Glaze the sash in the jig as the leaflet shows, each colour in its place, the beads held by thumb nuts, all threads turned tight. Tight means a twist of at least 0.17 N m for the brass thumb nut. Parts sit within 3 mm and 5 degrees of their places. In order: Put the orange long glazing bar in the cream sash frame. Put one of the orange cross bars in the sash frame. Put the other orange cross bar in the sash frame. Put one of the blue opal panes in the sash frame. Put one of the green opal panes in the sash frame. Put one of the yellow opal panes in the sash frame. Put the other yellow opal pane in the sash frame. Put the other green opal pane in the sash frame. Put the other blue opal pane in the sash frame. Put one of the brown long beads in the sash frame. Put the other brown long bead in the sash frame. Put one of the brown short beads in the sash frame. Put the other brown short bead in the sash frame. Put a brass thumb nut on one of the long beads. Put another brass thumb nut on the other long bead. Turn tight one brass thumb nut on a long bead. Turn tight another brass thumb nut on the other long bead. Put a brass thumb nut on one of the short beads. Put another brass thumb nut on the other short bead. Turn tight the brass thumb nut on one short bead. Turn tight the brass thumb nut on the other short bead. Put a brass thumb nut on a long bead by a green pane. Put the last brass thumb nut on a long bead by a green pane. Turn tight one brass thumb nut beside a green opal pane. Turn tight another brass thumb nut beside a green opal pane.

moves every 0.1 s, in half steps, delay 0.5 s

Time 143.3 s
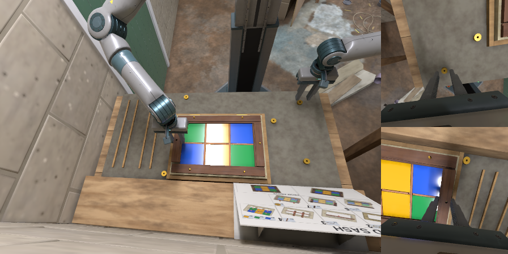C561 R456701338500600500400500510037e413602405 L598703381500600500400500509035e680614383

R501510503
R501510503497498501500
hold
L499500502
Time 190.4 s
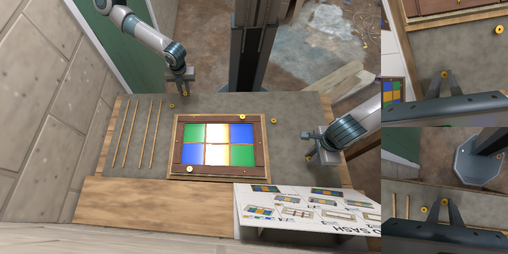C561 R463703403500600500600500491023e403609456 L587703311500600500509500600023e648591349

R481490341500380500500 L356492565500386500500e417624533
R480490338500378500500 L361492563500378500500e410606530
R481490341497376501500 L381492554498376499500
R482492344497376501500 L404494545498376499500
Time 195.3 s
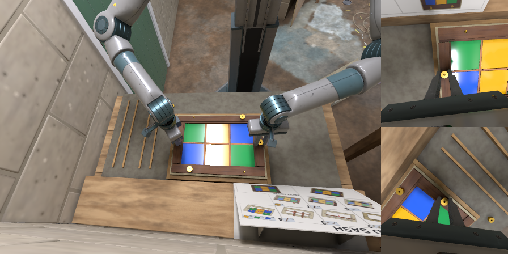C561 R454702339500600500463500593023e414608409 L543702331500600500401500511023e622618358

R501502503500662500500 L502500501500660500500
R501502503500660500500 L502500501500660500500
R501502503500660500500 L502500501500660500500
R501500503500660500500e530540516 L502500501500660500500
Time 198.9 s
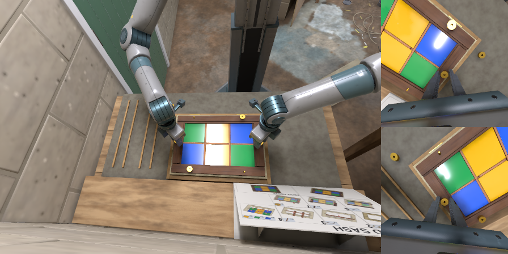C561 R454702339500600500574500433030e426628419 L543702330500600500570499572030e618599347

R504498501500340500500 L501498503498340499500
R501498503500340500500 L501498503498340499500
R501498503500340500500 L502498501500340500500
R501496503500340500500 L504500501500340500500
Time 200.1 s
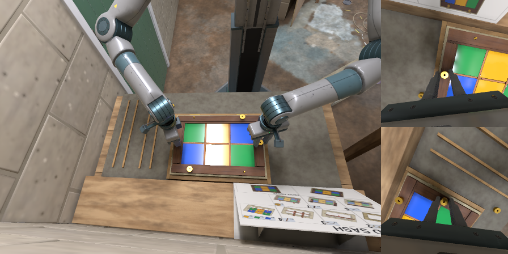C561 R454702339500600500462500592030e415609410 L543702330500600500406500465030e622620360

R501498503500392500500 L501498503498576499470
R502498501500480500500 L502498501498626499500
R502498501500568500470 L502500501500646500500
R504498501500624500500 L502500501500650500500
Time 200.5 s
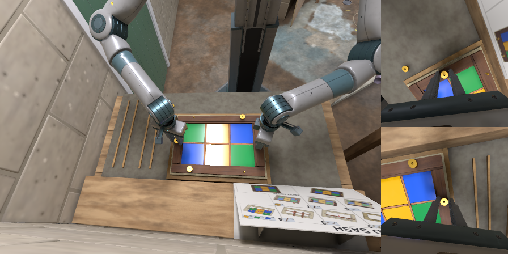C561 R454702339500600500404500529030e413604407 L543702330499600500467500406030e620628367

R501498503500646500500 L502500501500652500500
R501498503500654500500 L502500501498656499500
R501498503500656500500e508524512 L502500501500658500500
R501498503500658500500 L504500501500660500500
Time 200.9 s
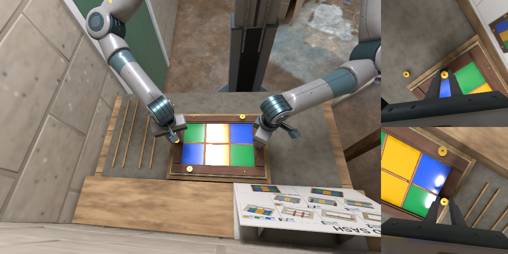C561 R454702339500600500402500482030e413601405 L543702331500600500437500423022e620627366

R501498503500660500500 L502500501500660500500
R499498502500660500500 L502500501499660502500
R499498502500660500500 L502500501499660502500
R499498502500660500500 L502500501499660502500
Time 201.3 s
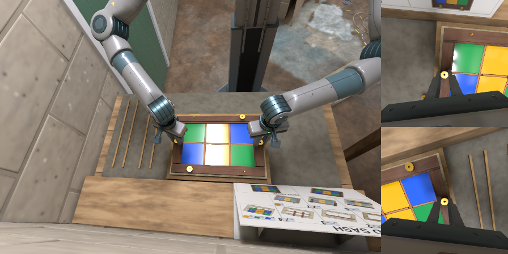C561 R455702339500600500418500558021e414605408 L543702331500600500400500498022e622619359

R499498502500660500500 L502500501500660500500
R500498504500660500500 L502500501500660500500
R500498504500660500500 L502500501500660500500
R500498504500660500500 L502500501500660500500
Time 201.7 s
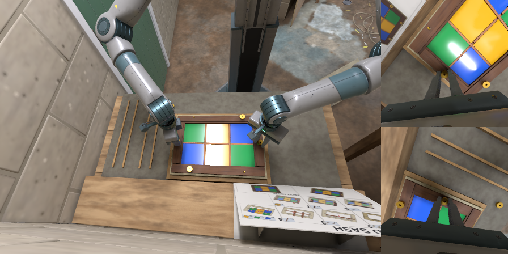C561 R455702339500600500494500600021e415609410 L543702331500600500436500577022e621611354

R500498504500660500500 L502500501498658499500
R500498504502658501500e527538512 L502500501497656501500
R500498504502656501500 L502498501499654502500
R500498504500654500500 L502498501500654500500
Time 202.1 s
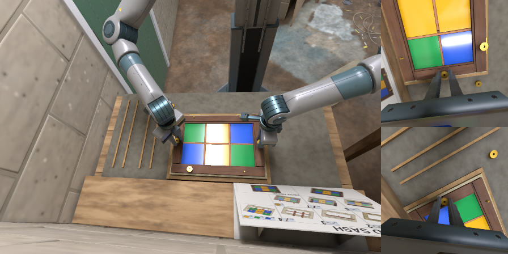C561 R455702338501600500574500567021e418615413 L543702331500600500520500598022e620604350

R502498505500652500500 L502498501500654500500
R502498505500652500500 L502498501498654499500
R503498503500652500500 L502498501498652499500
R503498503500652500500e550546510 L502498501500652500500
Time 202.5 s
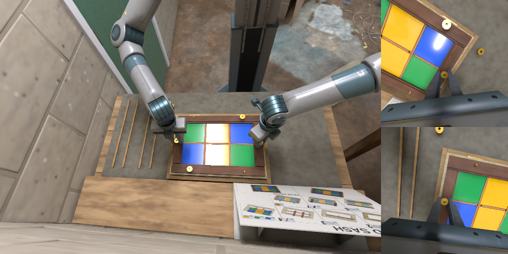C561 R454702338500600499599500485021e421621417 L543702330500600500588500547022e618598347

R503498503500654500500 L502498501500650500500
R503498503500654500500 L502498501499614502500
R503498503500658500500 L502498501499568502500
R503498503498658499500e573550506
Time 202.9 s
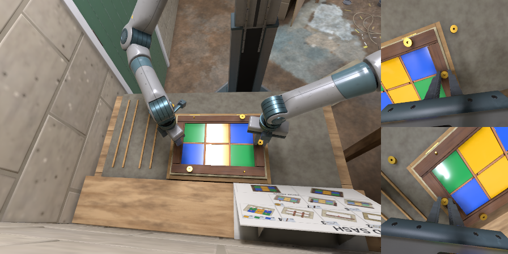C561 R454702339500600500553500415021e426628419 L543702331500600500593500463022e616593344

R504498501498656499500
R501498503498620499500
R501498503500572500500
hold
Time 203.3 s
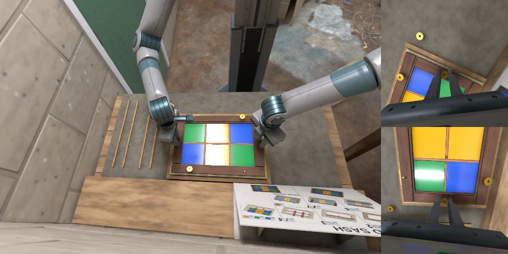C561 R454702339500600500470500405021e435636422 L543702331500600500542500409022e613589343

hold
R502498501500502500500
hold
R502498501500482500510 L504498501498482499510
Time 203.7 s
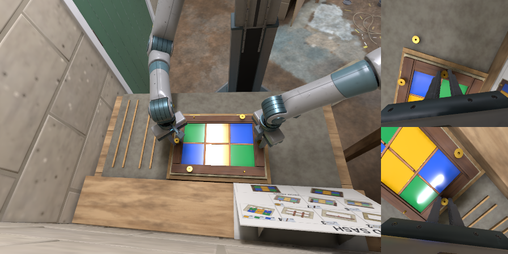C561 R454702339500600500411500454021e446644423 L543702331500600500536500407022e613588343

R502498501500438500509 L504498501498438499508
R502496501500394500500e442464491 L501498503500394500500e504514506
R501496503500364500500 L501500503500364500500
R501496503500352500500 L501500503500352500500
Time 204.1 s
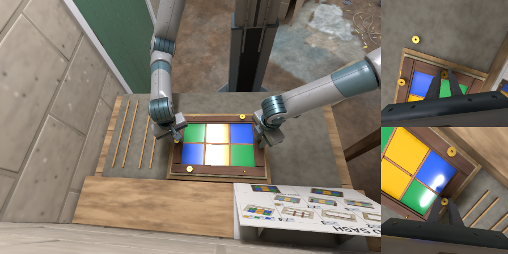C561 R454702339500600500408500461021e448645423 L543702331500600500536500407022e613588343

R503498503501348498500 L503500503500350500500
R503498503501348498500 L501498503500348500500
R503498503501348498500e444446479 L501498503500348500500
R501498503501348498500 L501498503500348500500
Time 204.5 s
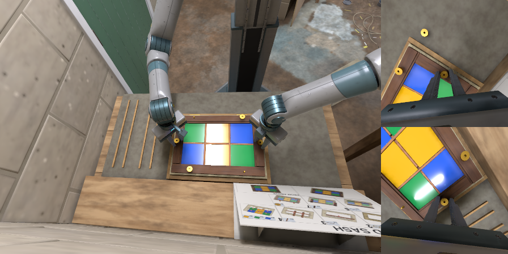C561 R454702339500600500427500431030e445643423 L543702330500600500566500425030e614589343

R501496503500346500500 L502498501499346502500
R501496503500344500500 L503498503499344502500
R504496501500342500500 L503498503498342499500
R501496503501342498500 L503498503500340500500
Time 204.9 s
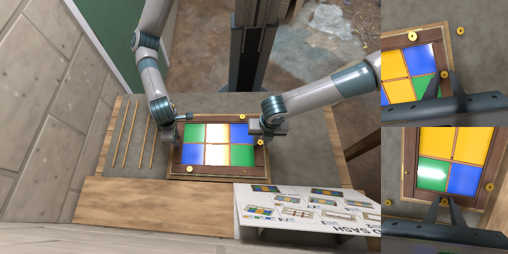C561 R455702339500600500504500400030e434635421 L543702330500600500600500500030e616593344

R501498503501340498500 L502498501500340500500
R499498502500340500500 L502498501500340500500
R501498503500340500500 L501500503500340500500
R503496503500340500500 L502498501498340499500
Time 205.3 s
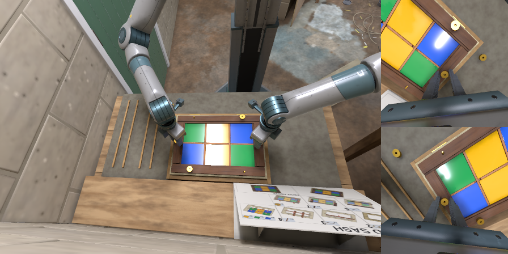C561 R454702339499600500579500438030e425627419 L543702330500600500565500576030e618599347

R502496501500340500500 L503500503498340499500
R502496501500340500500 L501498503498340499500
R501498503500340500500 L501498503498340499500
R501498503500340500500 L502498501500340500500
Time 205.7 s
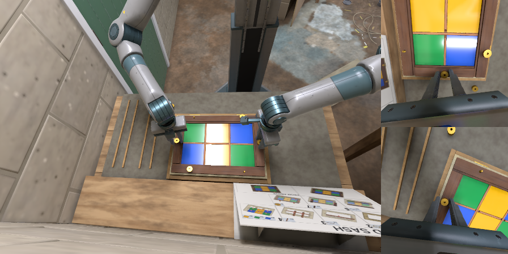C561 R454702339500600500597500523030e420620416 L543702330500600501481499598030e620605350

R501498503500340500500 L502498501500340500500
R502496501500340500500 L504500501500340500500
R504496501500340500500 L501500503498340499500
R502496501500342500500e492468476 L503500503498340499500
